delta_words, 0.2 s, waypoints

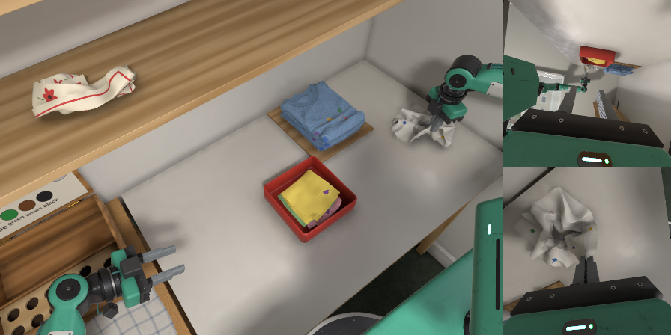R 508 839 725, -1 100 -1, 28 0 -96, 2. L -218 730 277, 81 35 46, -49 0 87, 41. Base. Camera 938, -5 81 58, 100 7 0

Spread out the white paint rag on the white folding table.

R left 5 up 36 away 5 tipnear 1 cw 2 tipleft 1 close 1 L right 0 B500500500
